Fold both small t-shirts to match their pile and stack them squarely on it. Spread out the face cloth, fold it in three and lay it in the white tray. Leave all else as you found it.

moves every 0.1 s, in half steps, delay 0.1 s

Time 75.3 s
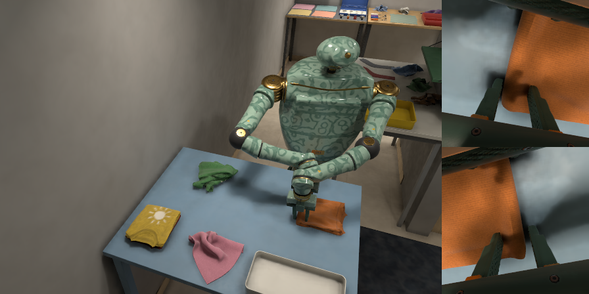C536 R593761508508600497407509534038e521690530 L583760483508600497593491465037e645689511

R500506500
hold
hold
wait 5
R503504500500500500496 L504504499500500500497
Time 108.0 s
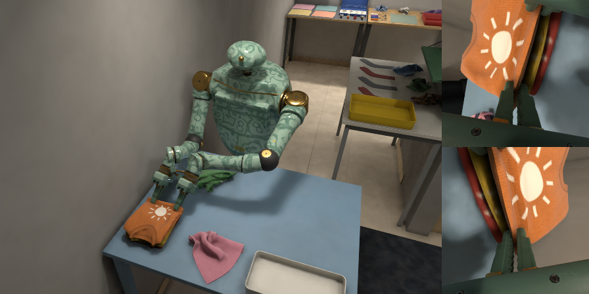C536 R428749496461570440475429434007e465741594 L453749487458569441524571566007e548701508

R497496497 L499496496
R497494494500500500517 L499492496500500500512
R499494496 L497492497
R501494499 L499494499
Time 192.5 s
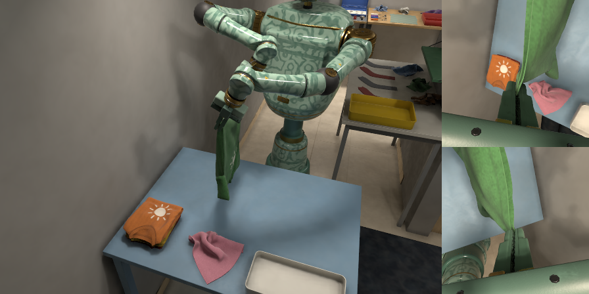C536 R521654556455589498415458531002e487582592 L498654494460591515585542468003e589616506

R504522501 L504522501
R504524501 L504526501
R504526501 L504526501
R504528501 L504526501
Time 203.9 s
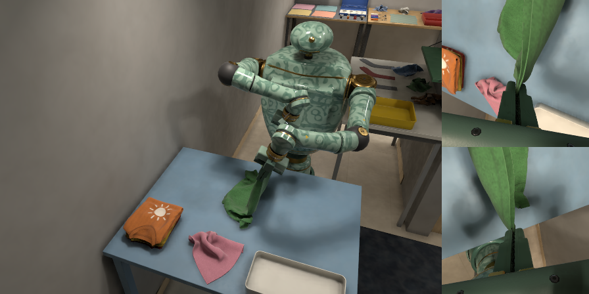C536 R560702542468594511412466532002e510628553 L537702480466594508588535468003e623667495

R521522493516506493500 L521520493493498501500
R521522493516506493500 L523520492493498501500
R520518494516506493500 L521518493494496503500
R517516494513506496500 L518516496494498503500
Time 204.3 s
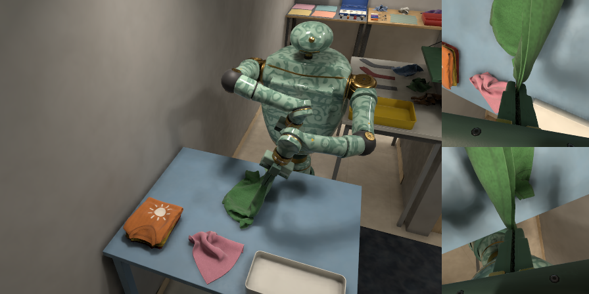C536 R565706540473593524412466532002e513634550 L542706478465593502588534467003e630671494

R513512496509504497500 L511512497496498501500
R509508497506502497500 L509508497497498500500
hold
hold
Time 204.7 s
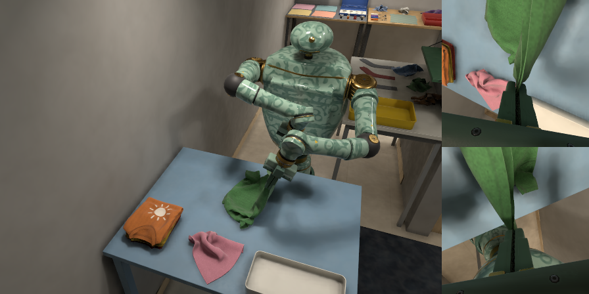C536 R567709539476592531412466533002e516638548 L545709477464593499588534468003e634673494

hold
hold
R499498501 L497500500 B500500501
R494498503500502500500 L489500503500502500500 B499501503
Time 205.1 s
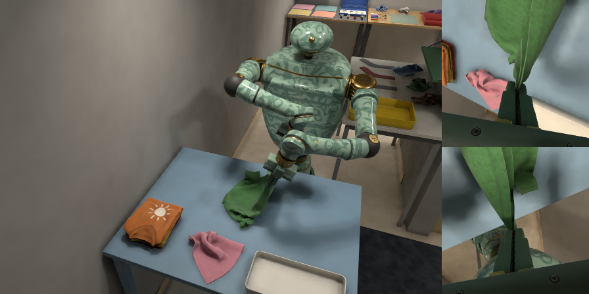C536 R567709539476592531412466533002e516638548 L544709477464593499588534468003e634673494

R487500504500504500500 L480498506500504500500 B498503507
R480500506500504500500 L473498510499504501500 B497505510
R475498505500506500500 L463498511499506501500 B496506513
R467498507500506500500e467506512 L455498514500506500500 B495507517
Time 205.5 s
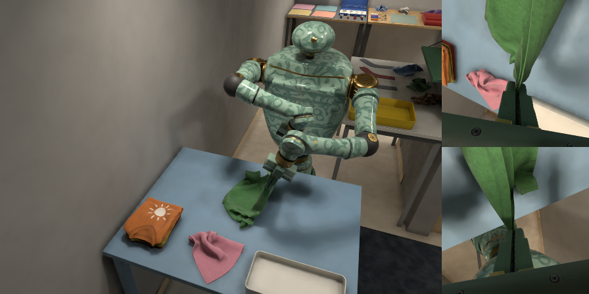C536 R567709539476592531412466533002e516638548 L544709477463593499588534467003e634673495

R463500508500508500500 L446498517500508500500 B494507519
R462500510500508500500 L445500515500508500500 B494508520
R460498511501508501500 L442498515499508501500 B494509521
R462498510501508501500 L445498515499508501500 B493508521
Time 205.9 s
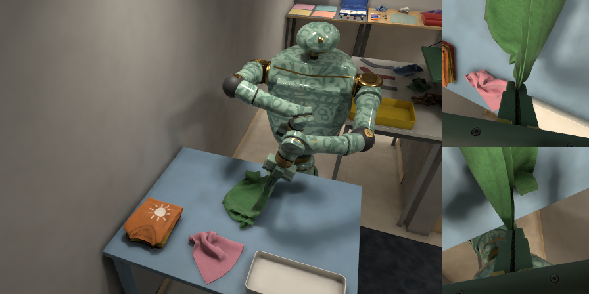C536 R567709539476592531412466533002e515638547 L544709477464593499588534467003e632672501

R463500508500508500500 L448498515499508501500 B494508520
R465500510500506500500 L450498515499506501500 B495508518
R470500504500506500500 L457500511500504500500 B495506515
R479498504500506500500 L466498508500504500500 B496505512
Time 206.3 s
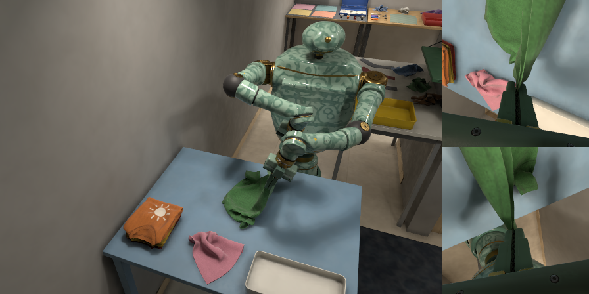C536 R567709539476592531412466533002e515637546 L544709477464593499588534468003e629668510

R483498506 L474498508499504501500 B497504509
R490500501 L487498504 B498502505
R497500500
hold
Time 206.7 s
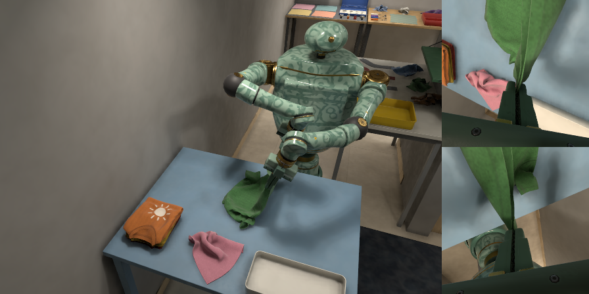C536 R567709539476592531412466532002e515637546 L545709478463593499588534468003e628667513

hold
hold
hold
hold
hold
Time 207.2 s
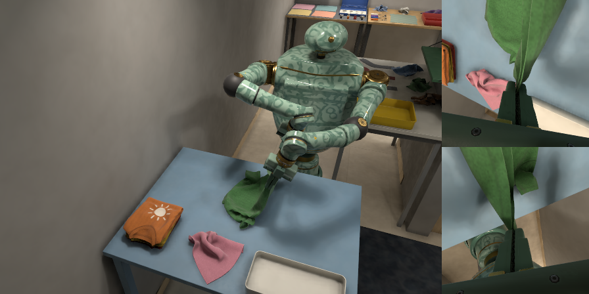C536 R567709539476592531412466532002e515637546 L545709478463593499588534468003e628667513

hold
R504504499 L504502499
R509508497 L511508497
R517514494499500501500 L517514494
R524520493 L523520492
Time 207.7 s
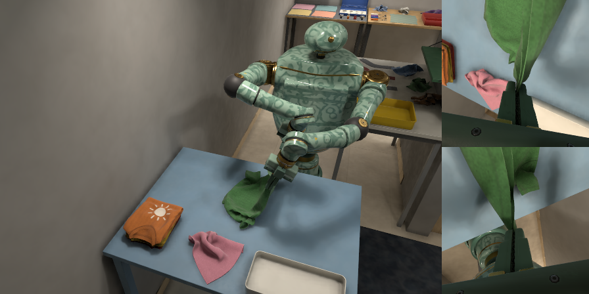C536 R568710538476592531412466532002e518638545 L546710477463593499588534468003e631669512

R530526490 L530526490
R533530488 L533530488
R534534486 L535534488
R534534486497500500500 L537534486
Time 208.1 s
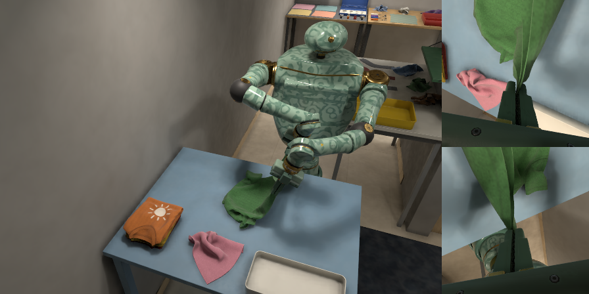C536 R575716536475592531412465532002e525643541 L552716474463593499588535468003e637674510

R534532489 L535532488
R534530489 L534530489
R533532488e533534488 L533532490
R533532488497498500500e530534490 L531530489499500499500
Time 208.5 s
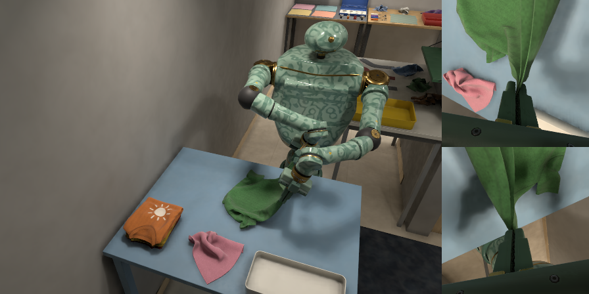C536 R582723533475592530412465533002e531648538 L559723472463593499588535468003e643678509

R531532489496498499500 L533532488500500497500
R533532488 L534532489500500497500
R534534489497500497500 L535534488
R535534488 L535532488499500499500
